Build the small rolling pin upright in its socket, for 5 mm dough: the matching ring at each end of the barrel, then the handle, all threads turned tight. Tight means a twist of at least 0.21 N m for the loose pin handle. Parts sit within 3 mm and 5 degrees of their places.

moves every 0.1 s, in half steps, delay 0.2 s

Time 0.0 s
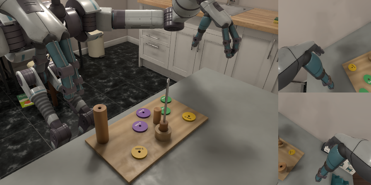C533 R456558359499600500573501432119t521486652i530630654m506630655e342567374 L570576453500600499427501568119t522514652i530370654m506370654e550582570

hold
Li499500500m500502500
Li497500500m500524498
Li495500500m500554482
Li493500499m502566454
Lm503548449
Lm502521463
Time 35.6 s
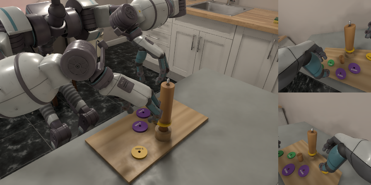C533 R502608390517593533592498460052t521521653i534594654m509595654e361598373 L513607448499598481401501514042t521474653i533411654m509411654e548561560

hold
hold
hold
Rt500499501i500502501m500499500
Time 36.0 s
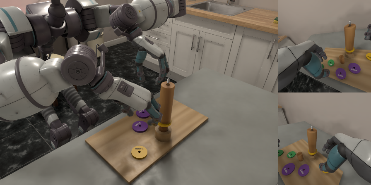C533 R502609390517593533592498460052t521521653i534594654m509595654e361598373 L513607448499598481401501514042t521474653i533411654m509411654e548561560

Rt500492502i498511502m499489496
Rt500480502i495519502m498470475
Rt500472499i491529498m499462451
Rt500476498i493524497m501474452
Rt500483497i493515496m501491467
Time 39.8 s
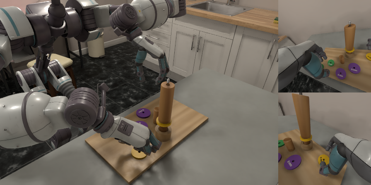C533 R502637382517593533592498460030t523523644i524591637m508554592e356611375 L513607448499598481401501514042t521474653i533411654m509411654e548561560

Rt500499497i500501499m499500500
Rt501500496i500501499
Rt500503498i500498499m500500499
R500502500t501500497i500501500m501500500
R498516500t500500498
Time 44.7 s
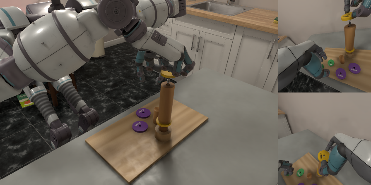C533 R523580404517593533592498460027t524526634i525591636m508556579e389584376 L513607448499598481401501514042t521474653i533411654m509411654e548561560

hold
hold
hold
R498506496
R498512492
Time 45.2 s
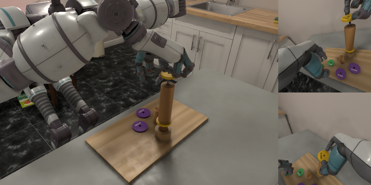C533 R523581404517593533592498460027t524526634i525591636m508556579e389584376 L513607448499598481401501514042t521474653i533411654m509411654e548561560

R500514492
R500510496
R500508500
R500506502
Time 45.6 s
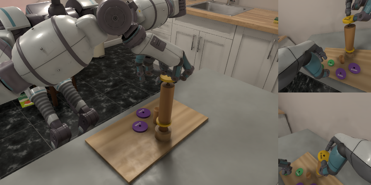C533 R523583402517593533592498460027t524526634i525591636m508556579e388585376 L513607448499598481401501514042t521474653i533411654m509411654e548561560

hold
hold
hold
R500512500
R500524500
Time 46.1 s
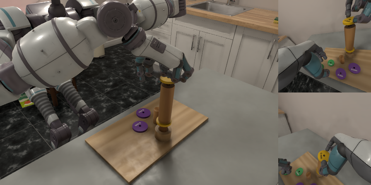C533 R523584403517593533592498460027t524526634i525591636m508556579e388586376 L513607448499598481401501514042t521474653i533411654m509411654e548561560

R500526500
R500516502
R500508502
hold
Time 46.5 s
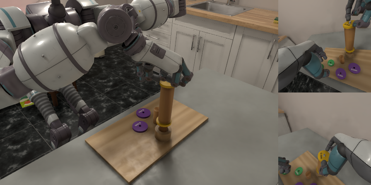C533 R523589403517593533592497460027t524526634i525591636m508556579e387588376 L513607448499598481401501514042t521474653i533411654m509411654e548561560

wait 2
Rt501506498i501494498
Rt499500500i500499500
Rt500499500i500501500
hold
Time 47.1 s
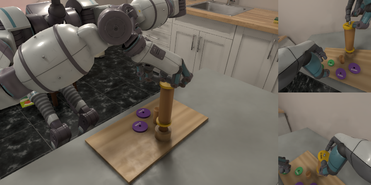C533 R523589403517593533592498460027t524526634i525591636m508556579e387588376 L513607448499598481401501514042t521474653i533411654m509411654e548561560

Rt500498500i500502500
Rt500498500i500502500
Rt500496504i499504504m500499503
Rt500497503m500499508
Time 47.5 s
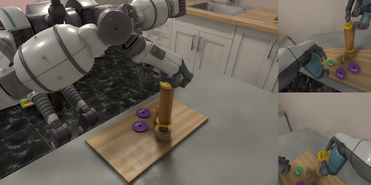C533 R523589403517593533592498460030t524524634i525592636m508556579e387588376 L513607448499598481401501514042t521474653i533411654m509411654e548561560

Rt500498503i499501502m500498509
Rm500499509
Rm500500506 L502500492502500500500
Rm500501504 L505498480504498500500
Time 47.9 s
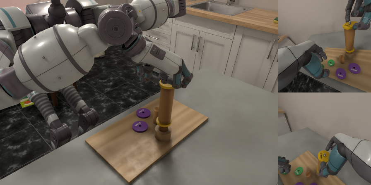C533 R523589403517593533592498460033t524521637i523595639m508554588e387588376 L513607448499598481401501514042t521474653i533411654m509411654e548561560

R498490496 L508502458508496500500e492484452
R496476490 L515514435512494499500e483464431
R487468479504502498500m500500501 L519524419516492499500e474458409
R479478467510502496500 L518532415518492499500e472478399
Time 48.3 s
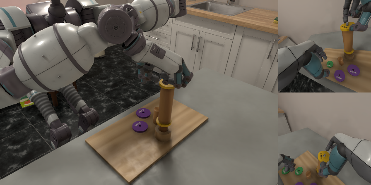C533 R523586402517593533592497460033t524521637i524595639m508555592e387587376 L515608440499599486401500511042t521474653i533411654m509411654e546558550

R470492449518504493500 L517536425516494497500e476500411
R459510436526506489500 L514532443512494497500e479498433
R455528434529508487500e424548491 L509526466506496498500e482486459
R457540440533508485500e424556495 L503518482502498500500e489480478
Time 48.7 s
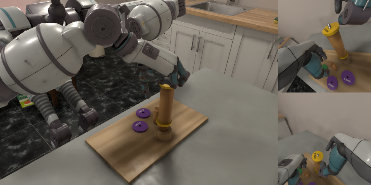C533 R517584393523587543590498457033t524521637i524595639m508554593e378591374 L519615425500600499400500506042t521474653i533411654m509411654e541555532

R464550447533508485500 L500512494500500500500e494484494
R470562455533508485500 L502510500
R476570463533508483500
R479578469533508483500
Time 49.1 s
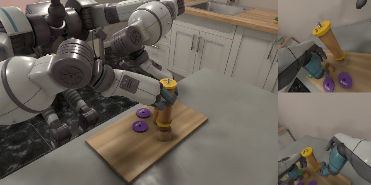C533 R509594382535572560587499451033t524521637i524595639m508554593e363603374 L519618423500600500400500505042t521474653i533411654m509411654e539552529

R483578479529506483500 L500500500
R489570486523506485500
R496556492518504489500
R500540498512502495500
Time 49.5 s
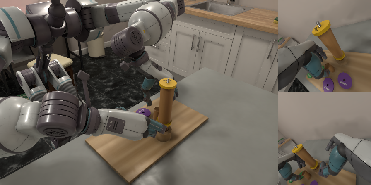C533 R506609377546553572585499447033t524521637i524595639m508554593e353618377 L519618423500600500400500505042t521474653i533411654m509411654e539552529

R500524500506502498500
R500514500
R500506500502500498500
R500502500
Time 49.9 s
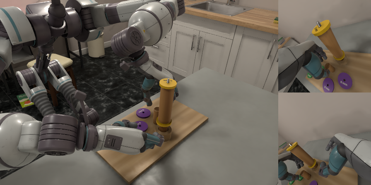C533 R506615377548547574584500445033t524521637i524595639m508554593e351623379 L519618423500600500400500505042t521474653i533411654m509411654e539552529

hold
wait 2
Rt500500501i500501502
Rt500494508i498509510
Rt501482514i498521514
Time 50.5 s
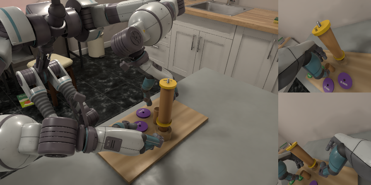C533 R506615377548547574584500446034t524521638i523596641m508554593e351624379 L519618423500600500400500505042t521474653i533411654m509411654e539552529

Rt500472513i499528511
Rt497473506i500522504
Rt500483501
Rt498493499i500504499
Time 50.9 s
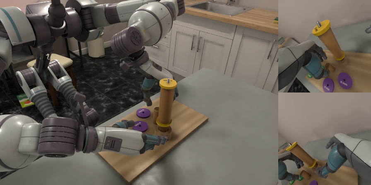C533 R506615377548547574584500446076t523494653i521626654m508554593e351624379 L519618423500600500400500505042t521474653i533411654m509411654e539552529

hold
hold
Rt499503501i500495501 L500520500
Rt500507501i500491502 L500540500
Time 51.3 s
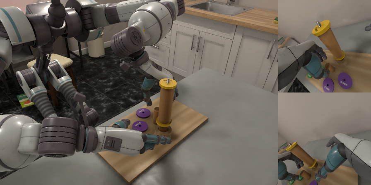C533 R506615377548547574584500446085t522487652i521629653m508554593e351624379 L519618423500600500400500505042t521474653i533411654m509411654e539552529

Rt500510501i500489501 L500552500
Rt500511500i500490500 L500550500
Rt500510500i500490500 L498538500e502514496
Rt500511500i500490500 L498526500
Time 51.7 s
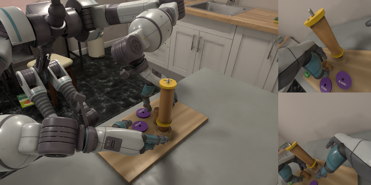C533 R506615377548547574584500446065t522499653i522615654m508554593e351624379 L519629423500600500400500505042t521474653i533411654m509411654e540558528

Rt500511500i500490500 L500512500
Rt500511500i500489500 L500510502
Rt500511500i500489500 L500504500
Rt500511500i500494500
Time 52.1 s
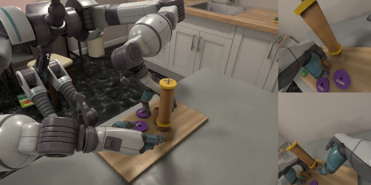C533 R506615377548547574584500446048t522510653i522604654m508554593e351624379 L519632423500600500400500505042t521474653i533411654m509411654e540559527

Ri500495500
Rt500502500i500496500
Rt500498500i500500501
Rt500503500i500495500m500500499
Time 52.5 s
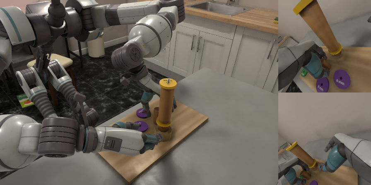C533 R506615377548547574584500446034t522520653i522596654m508554593e351624379 L519632423500600500400500505042t521474653i533411654m509411654e540559527

Rt500501500i500499500m501500500 Lt500499500i500501500m500501500
Rt500503500i500496500m500500499 Lt500495500i500504500m500505500
Rt500501500i500501500m500500501 Lt500492500i500508500m500508500
Lt500489500i500510500m500510500
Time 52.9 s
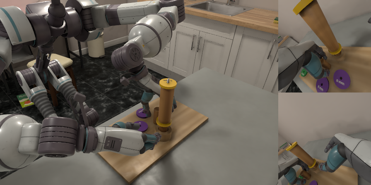C533 R506615377548547574584500446032t522521653i522593655m509554592e351624379 L519632423500600500400500505040t522472653i533412654m509412654e540559527

Lt500490500i500511500m500511500
Lt500490500i500511500m500511500
Lt500498499i500500499m500501499
Lt501487496i499503498m499503497
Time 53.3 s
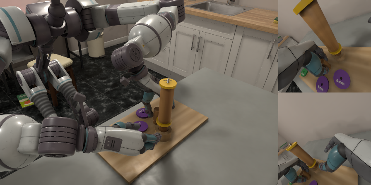C533 R506615377548547574584500446032t521522653i522594655m509554593e351624379 L519632423500600500400500505022t521465654i534422655m509423655e540559527

Lt503477492i498507497m499507495
Lt502476492i498510497m499510495
L500496500t502476492i498513496m500513495
L500478500t502477493
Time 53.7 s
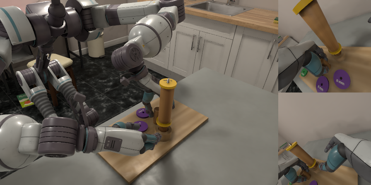C533 R506615377548547574584500446032t521522653i522594655m509554593e351624379 L519632423500600500400500505020t522462652i533421654m509421654e540559527

L500456500
L500428502m499513495e492460506
L500408502e490448510
L498394504e489444512
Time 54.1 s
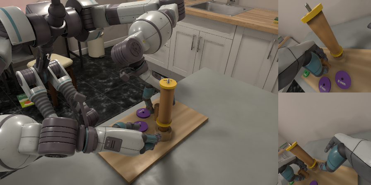C533 R506615377548547574584500446032t521522653i522594655m509554593e351624379 L519623423500600500400500505020t522462653i534421654m509422654e539555529

L498392504
L498394504
L500394500e484450507
L502394494e480448501
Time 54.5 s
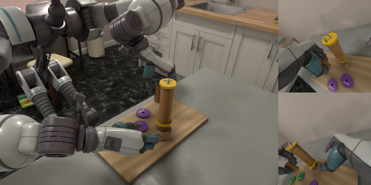C533 R506615377548547574584500446032t521522653i522594655m509554593e351624379 L519598424500600499400500505020t522462653i534422654m509422654e537544531

L501392488e476448495
L505396476e473454483
L508402462e469458469
L514418441e462464452
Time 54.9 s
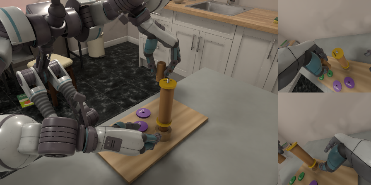C533 R506615377548547574584500446032t521522653i522594655m509554593e351624379 L519578422500600500400500505020t522462653i534422654m509422654e533534530

L517440429e459474442
L517470431
L514498443
L509516470
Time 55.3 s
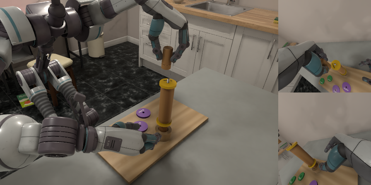C533 R506615377548547574584500446032t521522653i522594655m509554593e351624379 L522564408499600500400499505020t522462653i534422654m509422654e525528520

L504520490
L500516500
L500510500
hold
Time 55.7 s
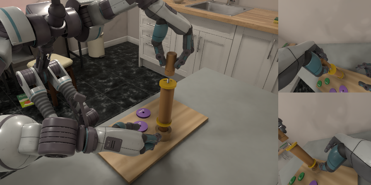C533 R506615377548547574584500446032t521522653i522594655m509554593e351624379 L523568404500600500400500505020t522462653i534422654m509422654e524530516

hold
hold
hold
L498508502
L496518502
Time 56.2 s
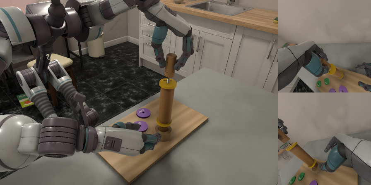C533 R506615377548547574584500446032t521522653i522594655m509554593e351624379 L523568404500600500400500505020t522462653i534422654m509422654e524531516

L498518502
L500512500
L500508500
L500506500
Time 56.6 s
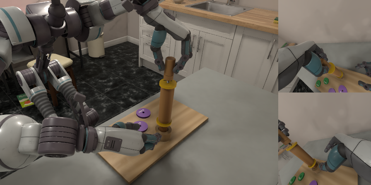C533 R506615377548547574584500446032t521522653i522594655m509554593e351624379 L523571404500600500400500505020t522462653i534422654m509422654e525532516

hold
Lt501477492
hold
hold
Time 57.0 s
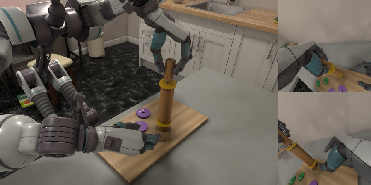C533 R506615377548547574584500446032t521522653i522594655m509554593e351624379 L523572404500600500400500505020t522462653i534422654m509422654e526533516

R506506510 L500504500
R513514521 L500508500
R522534535 L500510502
R528554543e508516506 L500508502
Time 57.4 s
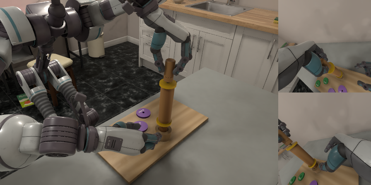C533 R507616379548547574584500446032t521522653i522594655m509554593e352625380 L523573404500600500400500505020t522462653i534422654m509422654e526533516

R532566551e512522509
R532562551
R530548547
R526532541
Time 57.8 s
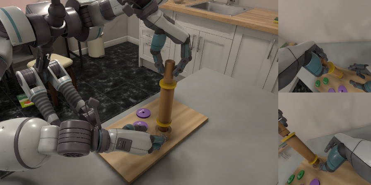C533 R513628389548547574584500446032t521522653i522594655m509554593e355629382 L523573404500600500400500505020t522462653i534422654m509422654e526533517

R521512533
R519504527
R519500527
R519500527
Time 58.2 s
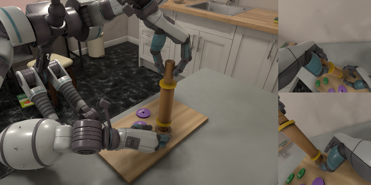C533 R518632397548547574584500446032t521522653i522594655m509554593e358632383 L523573404500600500400500505020t522462653i534422654m509422654e526533517

R515498523
R511500516
R506500510
R504502506
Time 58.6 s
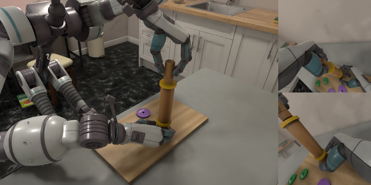C533 R522632402548547574584500446032t521522653i522594655m509554593e361632383 L523573405500600500400500505020t522462653i534422654m509422654e526533517

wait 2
R500500500
hold
Rt500502500i500498500 Lt501474491i498514495m499514494
Rt500505500i500495500 Lt502472490i498515495m499515494
Ri500495500
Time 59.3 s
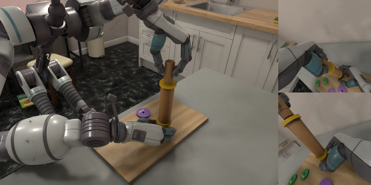C533 R522632403548547574584500446031t522523653i522593655m509554593e361632383 L523574404500600500400500505020t521462653i534422654m508422654e526533517

Rt500504500i501495500
Rt500504500i501495500
Rt500504500i501495500
Rt499504500i500495500
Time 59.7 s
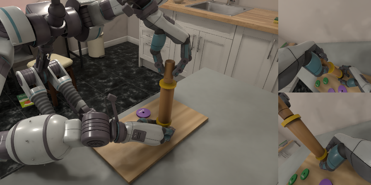C533 R522632403548547574584500446023t522527653i523588655m509554593e361632383 L523574404500600500400500505019t521462653i534422654m508422654e526533517

Rt500504500i500495500
Rt500504500i500495500
Rt500505500i500495500
Rt500505500i500499500
